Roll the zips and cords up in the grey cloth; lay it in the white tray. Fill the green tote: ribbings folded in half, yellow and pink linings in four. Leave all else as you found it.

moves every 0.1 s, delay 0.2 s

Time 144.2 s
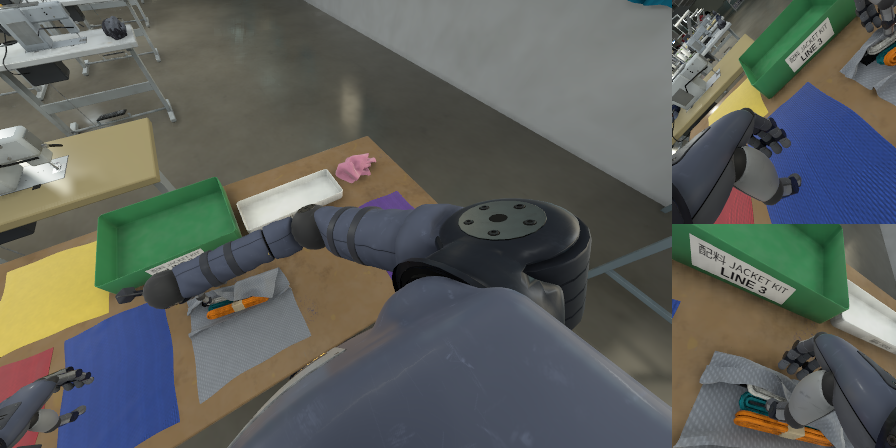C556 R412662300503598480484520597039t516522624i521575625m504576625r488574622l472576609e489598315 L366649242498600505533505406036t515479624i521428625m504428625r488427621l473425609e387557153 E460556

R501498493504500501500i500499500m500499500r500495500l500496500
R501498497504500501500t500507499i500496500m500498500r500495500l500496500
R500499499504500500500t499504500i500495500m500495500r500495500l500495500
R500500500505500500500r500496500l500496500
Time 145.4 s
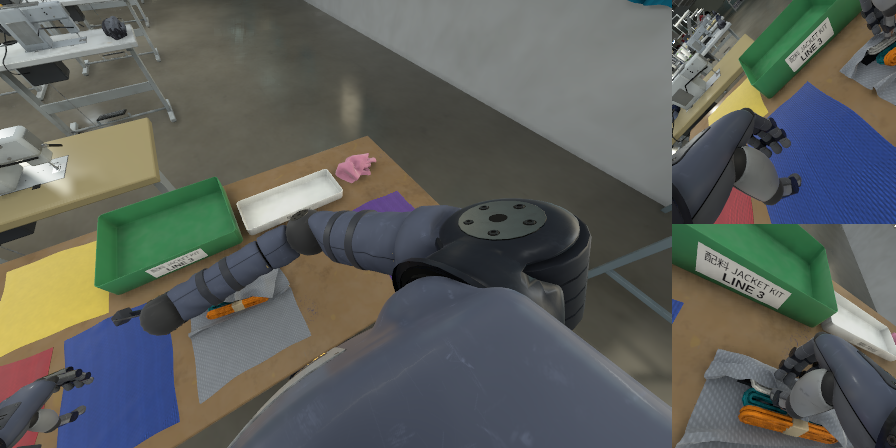C556 R413661298501600496484504599009t515534624i521558626m504559626r488557622l472560609e487598312 L366649242498600505533505406036t515479624i521428625m504428625r488427621l473425609e387556153 E460556

Rt500505500i500494500m500495500r500495500l500496500
Rt500505500i500494500m500494500r500495500l500496500
R500500500t500506500i500494499m500493499r500495500l501495500
Rt499507500i500494499m500493499r500496500l501495500
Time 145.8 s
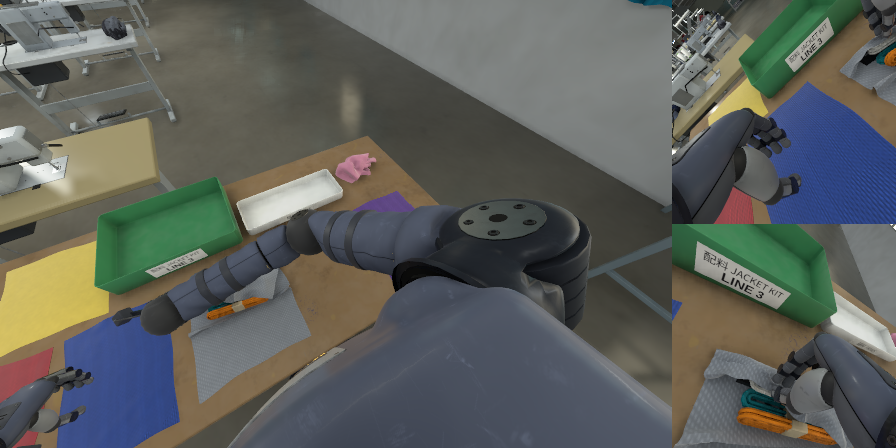C556 R413661298501600496484504599000t516538625i521552626m504554627r488551622l472555609e487598312 L366649242498600505533505406036t515479624i521428625m504428625r488427621l473425609e387556153 E460556

Rt500507499m500495499l501495500
Rm500498499
R500499500t501508497i500496499m500497498l500498500 L501500500i500499500m500499500r500499500l500499500
R500493501t501505497i500499499m500500498r500502500l499502500 L506500500
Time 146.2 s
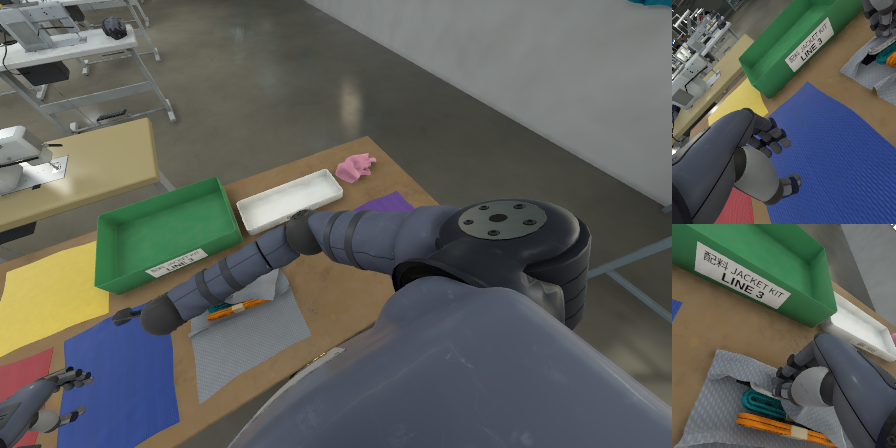C556 R413661298501600496484504599000t515540626i521550625m504550627r488547622l473550609e487598312 L366649242498600505533505406036t515479624i521428625m504428625r488427621l473425609e387556153 E460556

R502486502t500502498i499501500m500501499r500505500l500505500 L512500501499499500500t500502500i500498500m500498500r500498500l500498500
R508480502501499500500t500491499i500511500m500510500r500512500l499513501 L519500502499498500500
R515478499501497500500t500498500i500505501m500505500r500507500l500506500 L525500502499497500500t500503501i500498500m500498500r500498500l500498500
R528480495501495500500t500490500i500511500m500511500r500508500l500510500e516496522 L532501503498496499500m500498500
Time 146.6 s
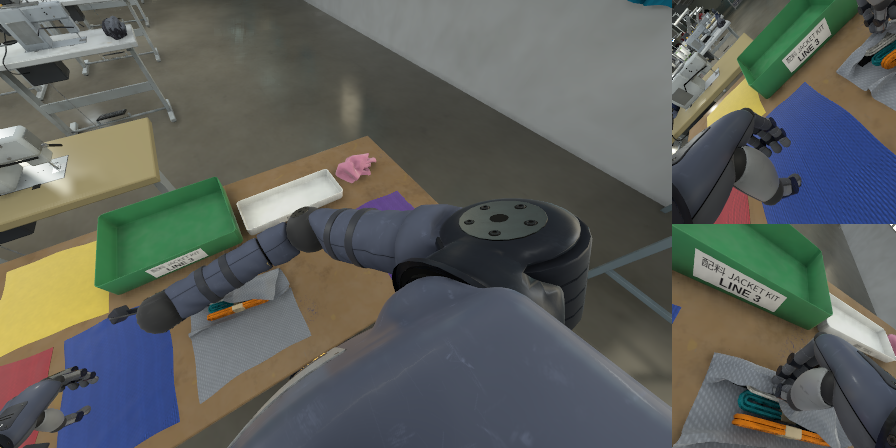C556 R414656299501600497483503598000t515540624i521553626m504552625r488552622l472554609e488597315 L370649243498600504535504406039t515480624i521426625m504426625r488426621l473423609e388556153 E460556

R539484492501493500500t500497500i500503500m500503500l501504500 L537501504498496499500t500502500i500498500m500497500r500498500l500498500
R545492489501492500500t500489500i500511500m500511500r500511500l500508500 L540503505499497499500m500498500
R547499486501492500500t500498500i500502500m500502500r500504500l500503500 L540504506499497500500t500502500i500498500m500498500r500497500l500498500
R546503485501492500500t500491500i500509500m500509500r500509500l500509500e526507514 L539505506499497500500r500498500l500498500
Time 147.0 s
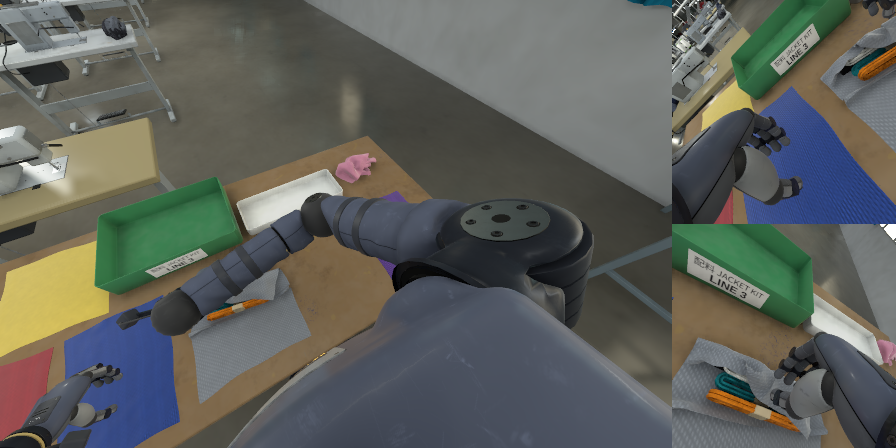C556 R431649295500600499472501596019t515530625i521564626m504564626r488563622l472565609e497597324 L387650244499600502540502408044t515482624i521424625m504423625r488423621l472421609e388559153 E460556

R546505484500492500500t500498500i500501499m500502500r500502500l500504500e524506512 L538507506499497499500t500503500i500497500m500498500r500498500l500497500
R545506483500493500500t500490500i500510500m500510500r500510500l500511500e522507508 L538509506499497499500i500498500l500498500
R544508482500493499500t500498500i500502500m500501500r500502500l500502500e520508504 L538510506499497500500i500498500m500498500r500498500
R542511480500493499500t500491500i500509500m500509500r500510500l500509500e519509501 L537512507499497500500e506535511
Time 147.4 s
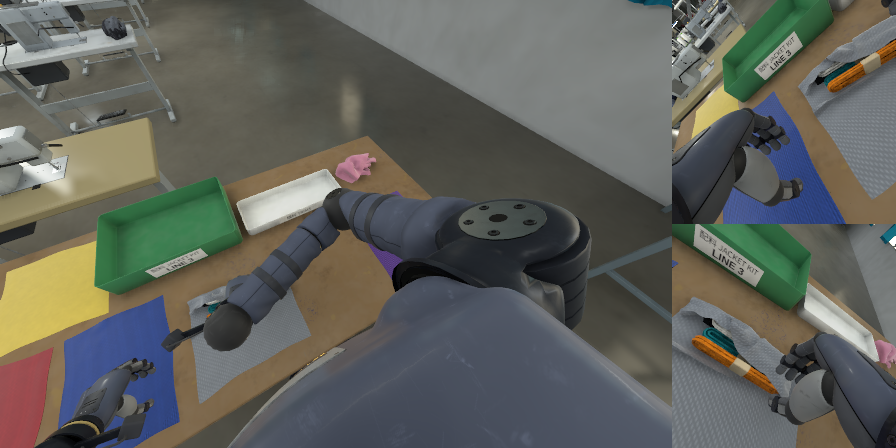C556 R448650289499600500463500593028t515525625i521568625m504569626r488569622l472571609e508600329 L401652247500600500544501410048t515485624i521422625m504422625r487421621l472419609e389570155 E460556

R540514480500493499500t500492500i500508500m500508500r500508500l500508500e517510499 L535515508499497499500
R533520482500494500500e515511497 L530519507500497499500
R524526486499495500500e512510496 L524522505
R514527490499496499500 L514522503499499500500
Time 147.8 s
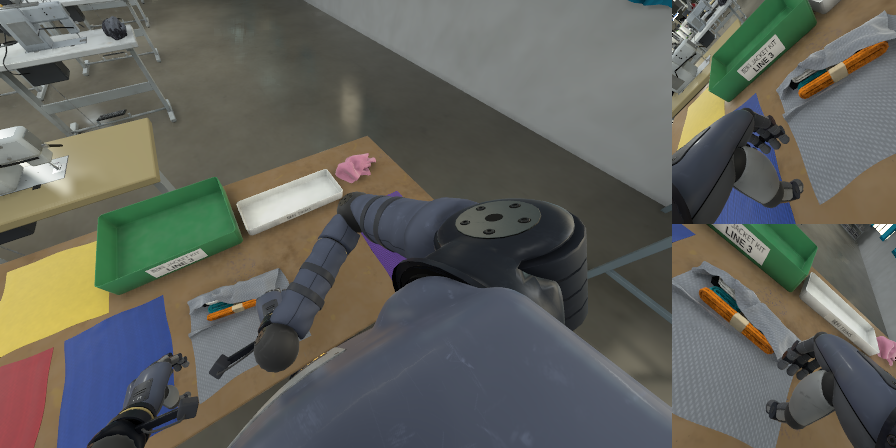C556 R466658280500600500453500588049t514515625i521579626m503579626r488579622l472582610e515604328 L417660250501600500549500413050t515486624i521421625m504420625r487420621l472419609e392585159 E460556

R506525495 L506520501
R502520498 L502517500500500500500
R500514499 L501512499
R500507499 L501506499
